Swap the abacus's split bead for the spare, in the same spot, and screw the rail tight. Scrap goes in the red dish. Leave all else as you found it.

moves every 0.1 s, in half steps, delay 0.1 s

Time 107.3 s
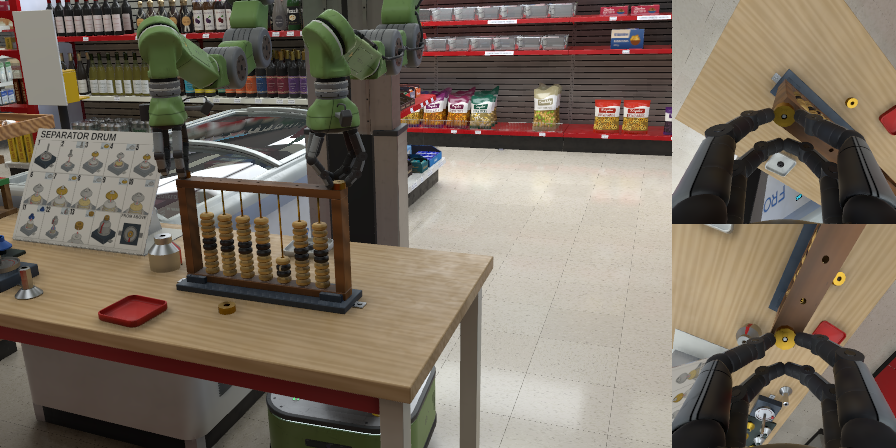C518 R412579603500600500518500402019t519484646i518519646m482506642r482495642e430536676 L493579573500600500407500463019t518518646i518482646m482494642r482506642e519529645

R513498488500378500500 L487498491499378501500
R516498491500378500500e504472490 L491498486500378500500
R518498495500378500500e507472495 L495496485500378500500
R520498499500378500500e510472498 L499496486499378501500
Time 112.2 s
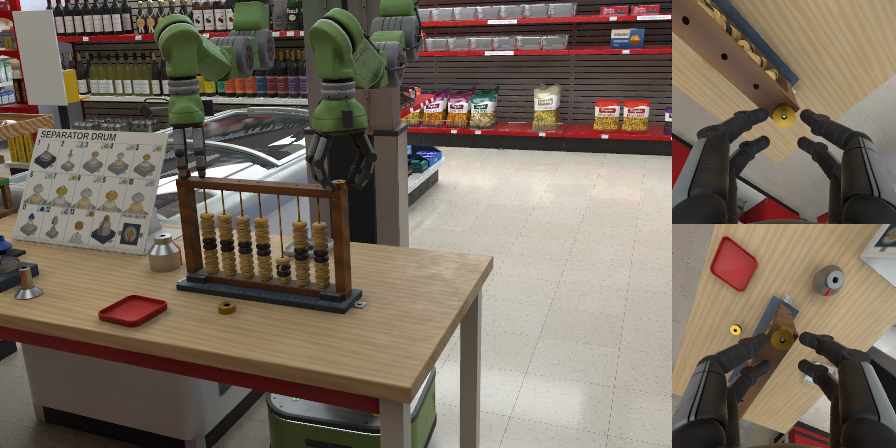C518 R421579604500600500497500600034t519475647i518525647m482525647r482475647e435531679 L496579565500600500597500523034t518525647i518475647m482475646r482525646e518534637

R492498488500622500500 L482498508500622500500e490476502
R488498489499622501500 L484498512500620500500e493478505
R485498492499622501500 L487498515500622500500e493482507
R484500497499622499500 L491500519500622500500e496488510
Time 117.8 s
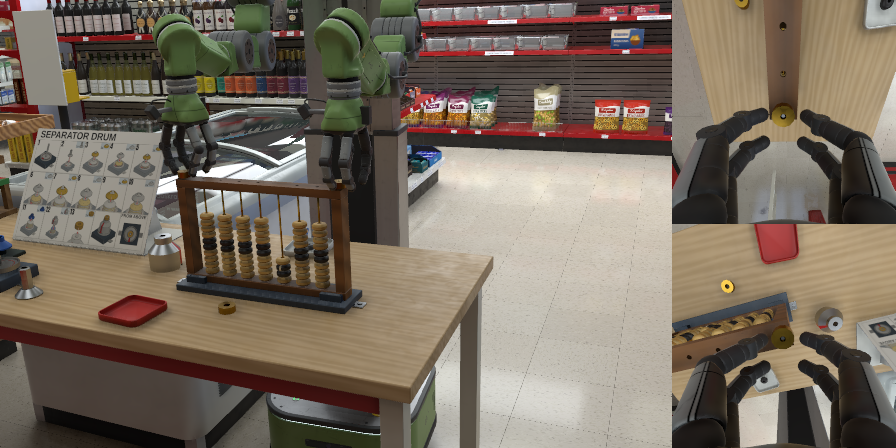C518 R420578607500600500427500569034t518475647i518526647m482525647r482475647e435528683 L498579567500600501553499585034t518525646i518475646m482476647r482524647e519540637

R508498485500622500500i500499500 L485498492499622501500
R505498486500622500500 L484496497497622500500
R499498486500622500500 L482496500499622499500
R495498488497622500500 L482498505500622500500
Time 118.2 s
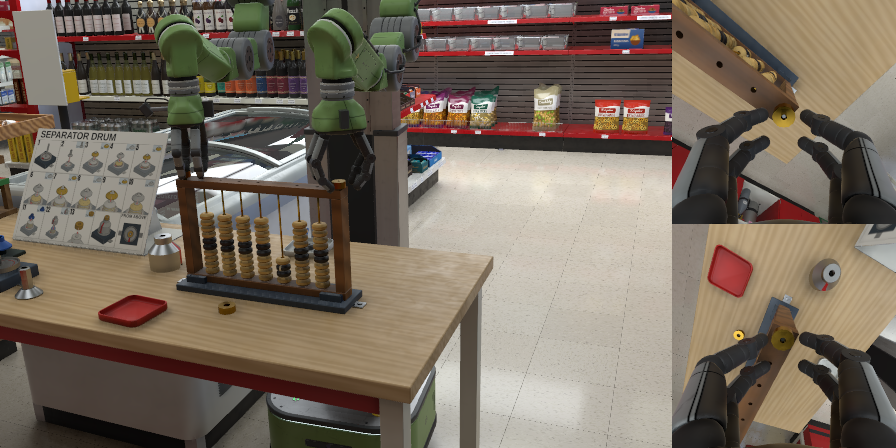C518 R421579603500600501508499600034t518475647i518525647m482525647r482475647e435531678 L495579565500600500599500512034t518525646i518475646m482476647r482525647e518536636

R492498488499620501500 L482498508500622500500
R488498489500620500500 L484498512500622500500
R485498492500622500500 L487498515500620500500
R483498495499622499500 L491498519499620501500
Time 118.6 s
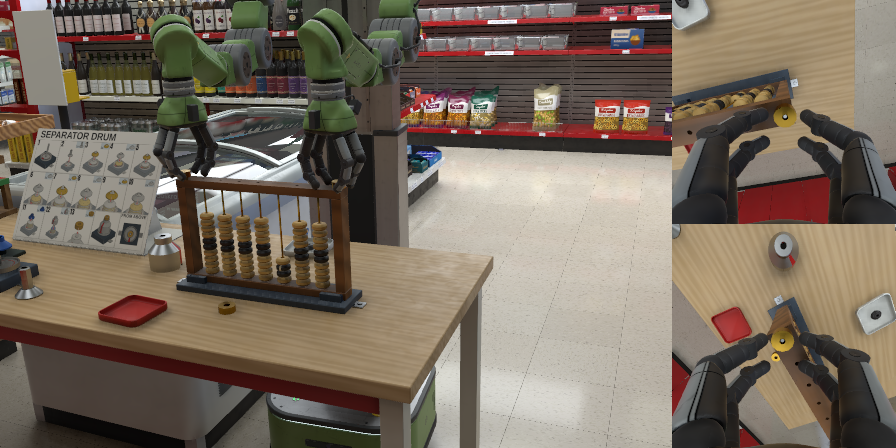C518 R419578600500600500583500556033t518475647i518525647m482525647r482475647e434534674 L491579566500600501571500430034t518525646i518475646m482476647r482525647e516533637

R483498498499622501500 L494498522499622501500
R483498504500622500500 L497496521500622500500
R484498509500622500500 L500498521500622500500
R484498512500622500500 L506498521500622500500
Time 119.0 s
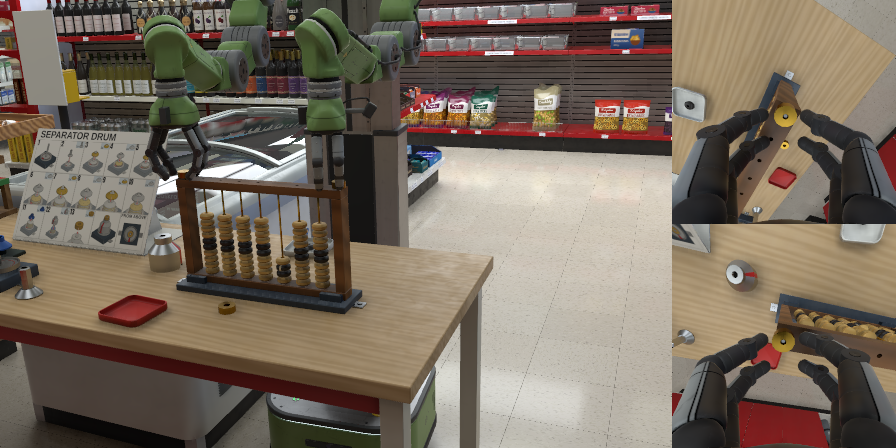C518 R416578600500600500595500470033t518475647i518525647m482525647r482475647e432538672 L490578570500600500490500400034t518525646i518475646m482476647r482525647e516531641

R485498514500622500500e493510502 L510498519500622500500
R488498516499620501500 L512498516500622500500
R494498519499620501500 L516498512500622500500
R499500523500622500500 L520500510500620500500
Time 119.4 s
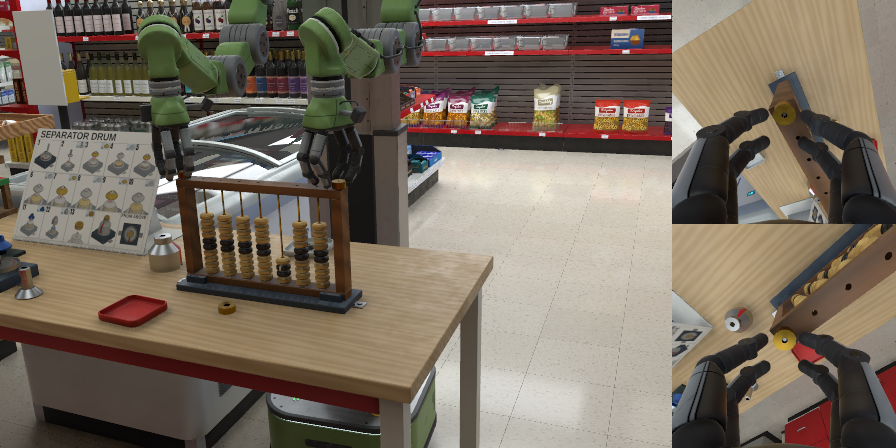C518 R413579602500600500537500407033t518475647i518525647m482525647r482475647e430541673 L492579573500600500416500446034t518525646i518475646m482476647r482525647e518528644

R500498521500622500500t500503500i500496500m500497500r500503500 L519498506499620501500t500498500i500502500m500503500r500497500
R504498520500622500500t500508500i500494500m500491500r500509500 L519498503499622501500t500492500i500508500m500508500r500492500
R508498518500612500500t500510500m500493500r500510500 L517498499500614500500t500496500i500503500m500502500r500498500
R506498514500572500500t500505500i500494500m500495500r500505500 L511498499500572500500t500495499i500507498m500507498r500493498
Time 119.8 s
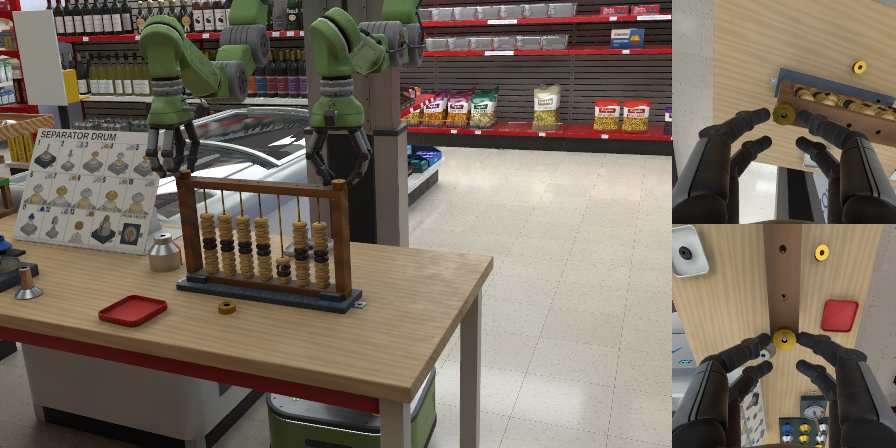C518 R413578606500600500450500413025t518480647i518521647m482520647r482480647e430544676 L496579574500600500405499531026t518521647i518479646m482480647r482521647e520525647

Rt500501499i500497499 L504498501500528500500t500491497i500514496m500513496r500486496
R500498503500504500500t500505497i500490496m500493497r500506497 Lt500487495i500519493m500519493r500481493
Rt500510496i500483493m500486494r500513494
Rt500513495i500480492m500483493r500517493 Lt500487496i500518494r500491497
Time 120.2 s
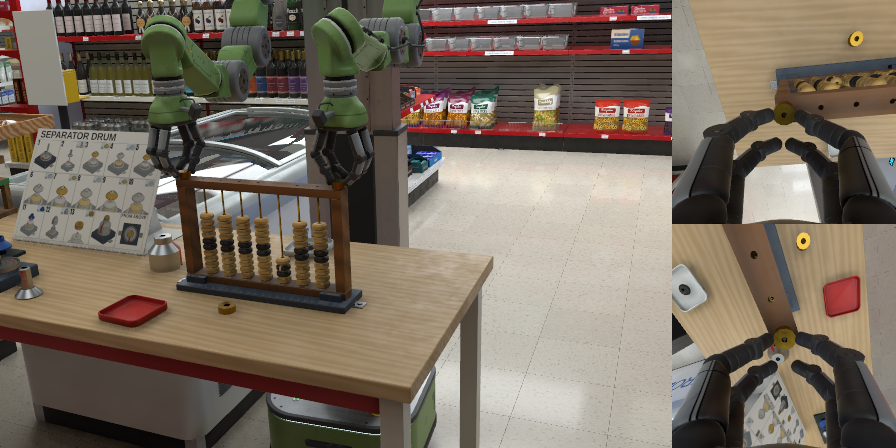C518 R413579607500600500433500426021t518482646i518519647m482514645r482486645e431544677 L497579573500600501414500551020t518518646i518482646m482493642r482507642e521523646

Rm500488495r500512495 Lm500506498
hold
Li500519493
R502496504
R502494504
hold
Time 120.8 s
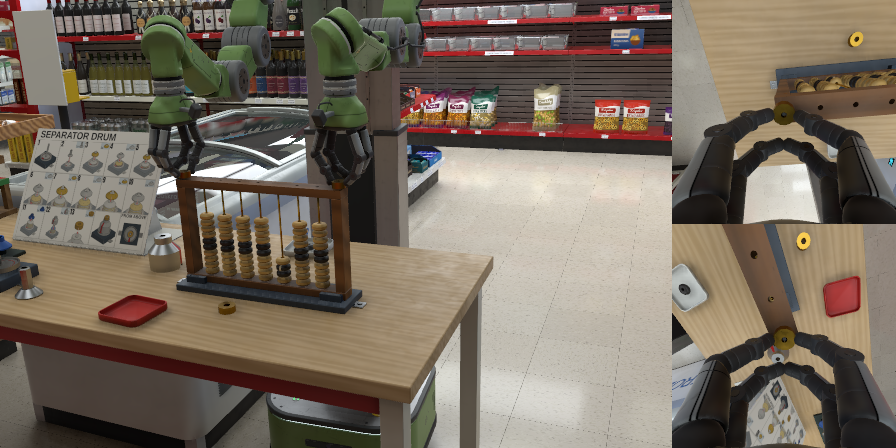C518 R414579607500600500433500426020t518483646i518519646m482506642r482494642e431544677 L497578573500600500414500551020t518517646i518482646m482494642r482506642e521523647

hold
R497496497500450500500 L493498505500450500500
R494496492500400500500 L486498506500400500500
R495496488499380499500 L482498505500380500500
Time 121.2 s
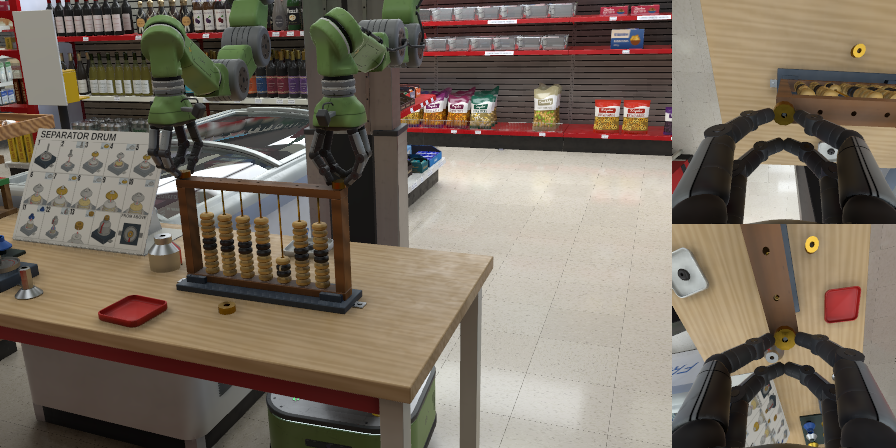C518 R413578606499600500453500412020t518484646i518519647m482506642r482494642e431543677 L496578574500600501404500529020t518517646i518482646m482494642r482506643e520524647

R499496486499378499500 L483500501500378500500
R503496484500376500500 L484500497500378500500
R508494485500376500500 L487498494500378500500
R513494488500376500500 L490498491500378500500
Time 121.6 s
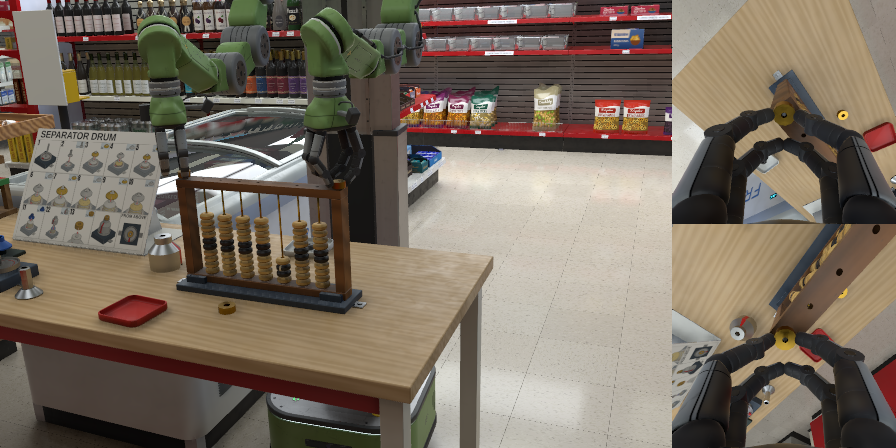C518 R412578602500600500538500408020t518484646i518520647m482506642r482494642e430539675 L492578573500600500417500444020t518517646i518482646m482494642r482506643e518528645

R516496491500376500500 L492498488500378500500
R520496496500376500500 L496498486500378500500
R523496499500376500500 L502498486500378500500
R523496504500376500500 L505498486500378500500
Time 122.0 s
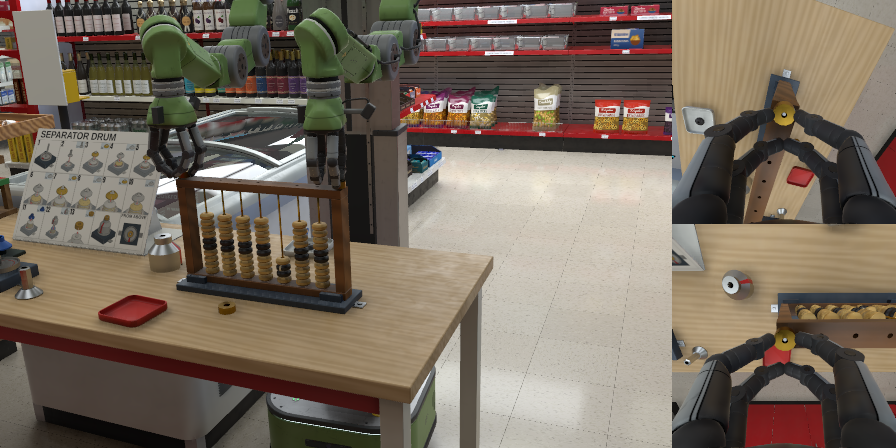C518 R415578599500600500596500472020t518484646i518519647m482506642r482494642e431535673 L490578569500600500493500400020t518517646i518482646m482494642r482506643e516531641

R522496509500376500500 L508498488500378500500
R521496513500376500500 L514498491500378500500
R518496516501376501500 L517498493500378500500
R515496519501376501500 L517498496500378500500
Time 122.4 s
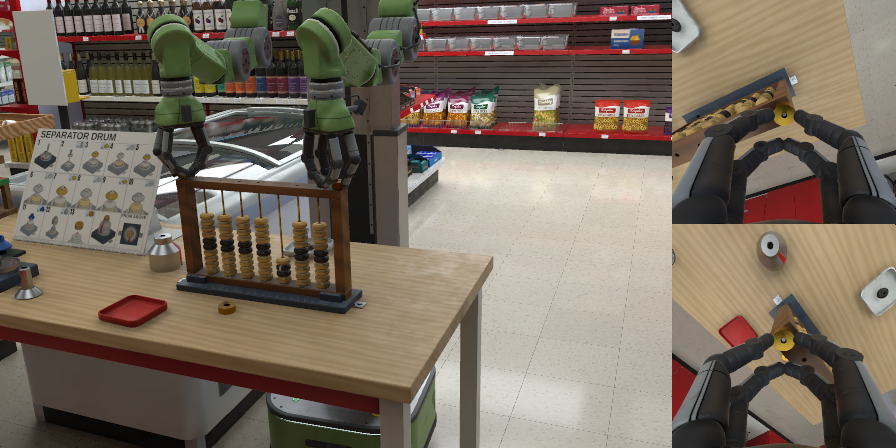C518 R419578600500600499582500558020t518482646i518518646m482506642r482494642e433532675 L491578565500600500573500432020t517518646i518482646m482494642r482506643e516533638

R513496522500376500500 L518498500500378500500
R507496525500376500500 L520498504500378500500
R502496525501376501500 L519498509500378500500
R497496524501378501500 L518498513500378500500
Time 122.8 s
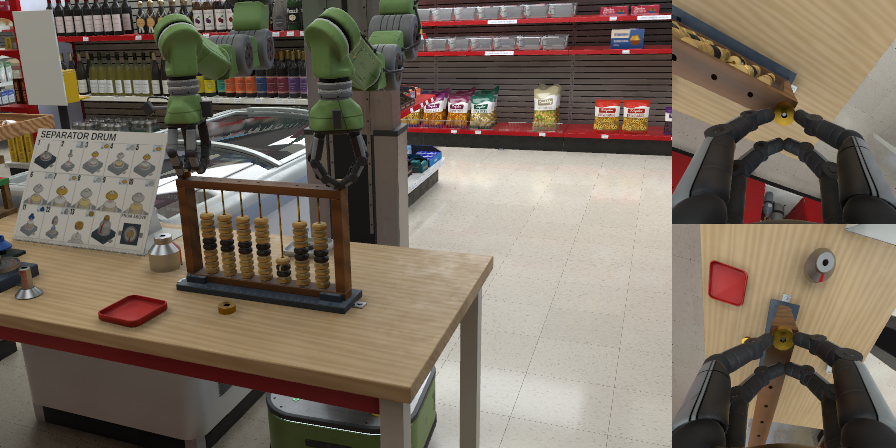C518 R421578603500600500506500600020t518482647i518517646m482506642r482494642e435529679 L495578564500600500599500514020t517518646i518482646m482494642r482506643e517536636

R494496524500378500500 L517498517500378500500
R491496522500378500500e497466513 L512498519500378500500
R487496518500378500500e495474506 L510498522500378500500
R484496515500378500500t500515494e493486502 L506498524500378500500
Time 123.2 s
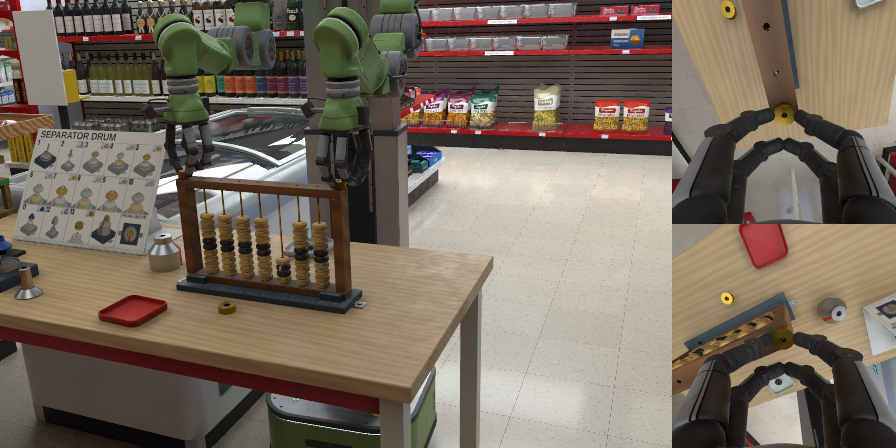C518 R420578607500600500425500567020t518482647i518517646m482506642r482494642e435525683 L499578567500600500550500586020t517518647i518482646m482494642r482506643e519540637

R485496511500386500500t500511496i500487495m500495498r500505498 L501500523501386501500t501491496i499514495m500505498r500496498
R491496508500428500500t500504499i500495499m500498500r500502500 L500498516501428501500t500497499i500505499m500502500r500499500
R496496504500472500500t500499500i500499500m500501500r500499500 L499498510500474500500t500501500i500499500m500499500r500501500
Rt500498500i500500499m500501500r500499500 Lt500501500m500499500r500501500
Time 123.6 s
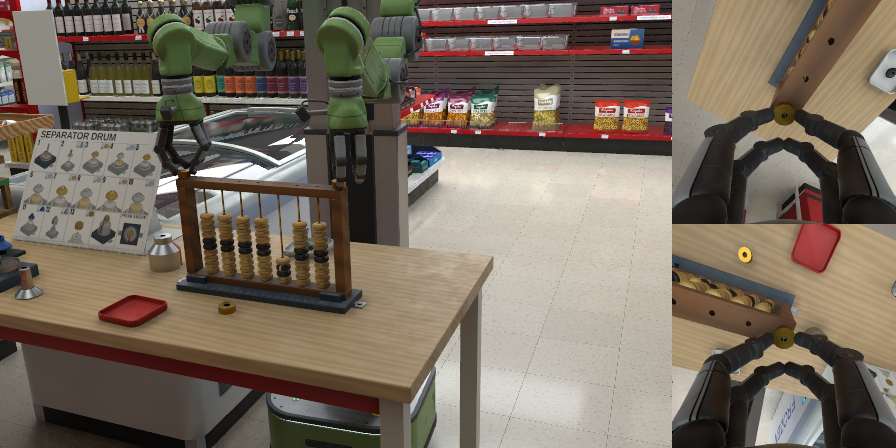C518 R417578608500600500400500507021t519482647i518519647m482507643r482493643e434522684 L499578569500600500487500599021t518519647i518482647m482493643r482507643e520543639

Rt500497500i500501500m500502500r500498500 L499498504500500500500t500502500i500498500m500498500r500502500
Rt500497500i500502499m500502500r500498500 Lt500502500i500498500m500497500r500502500
Rt500495500i500505500m500508501r500492501 Lt500505500i500495500m500492501r500508501
Ri500505500m500513503r500487503 Li500494500m500487502r500513502
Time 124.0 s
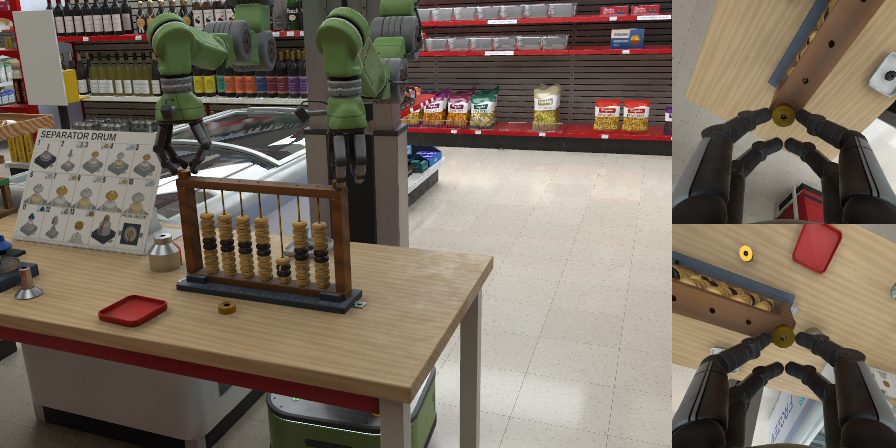C518 R417578608500600500400500507027t519478647i518521647m482509643r482491643e434522684 L499579570500600500487500599026t518521647i518478647m482491643r482509643e520544639

Rm500513503r500487503 Lt501503500i500497500m500487503r500513503
Rm500510502r500490502 Lr500510503
R502498504500508500500m500506501r500494501 L500498503500508500500t501501500m500494502
R507498501500550500500 L500498497500550500500
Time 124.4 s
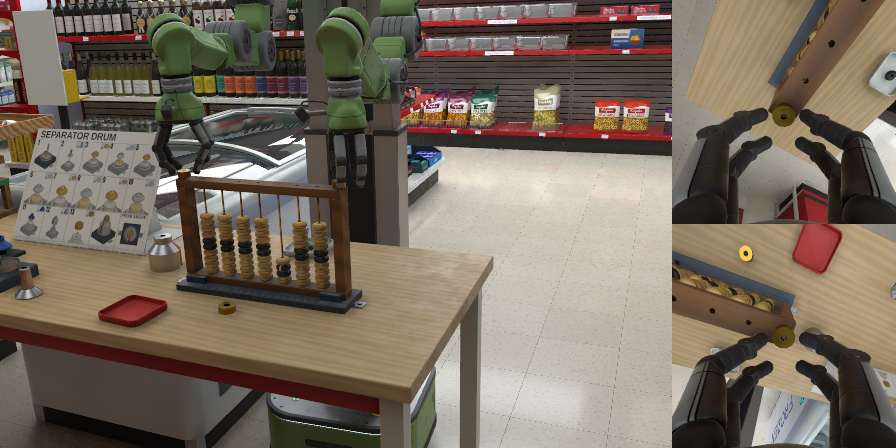C518 R417578608500600500400500507034t519475647i518525647m482522646r482478646e434522684 L499579570500600500487500599034t518524647i518474647m482478646r482523646e520544639

R515500498500596500500m500502501 L499496489500594500500r500502500
R517500493500618500500 L496496486500616500500
R514498491500620500500 L494498486499622501500
R511498488500622500500 L490498491499622501500
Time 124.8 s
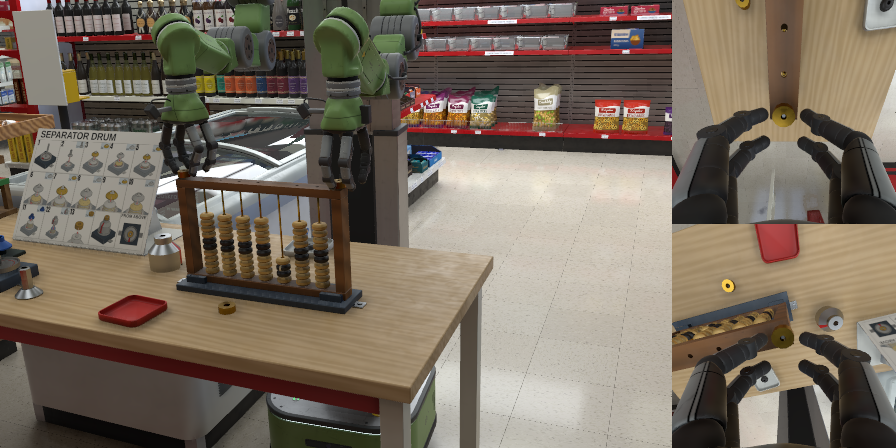C518 R420578607500600500427500569034t519475647i518525647m482525647r482476646e435525683 L498578567500600501552499585035t519525647i518474647m482476647r482525647e519541637

R509498487500622500500 L485498492497622500500
R505498486500622500500 L483498495499622499500
R499498486500622500500 L483498501500622500500
R495498485500622500500 L482496505500622500500
